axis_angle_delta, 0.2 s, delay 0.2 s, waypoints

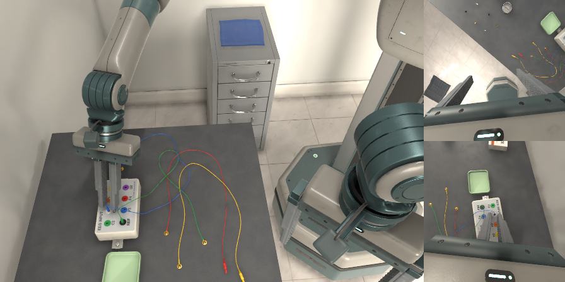R 789 -414 57, 40 18 -90, 40 -91 0, 16. L 720 34 267, 0 0 -100, 0 -100 0, 128. Camera 976 16 784, -50 -38 -78, -60 80 0

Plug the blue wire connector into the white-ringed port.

right position: -1.8 0.0 5.7; rotation: 0.16 -0.99 -0.05 0.5
left position: 0.0 0.0 0.0; rotation: -0.66 -0.75 0.03 0.1
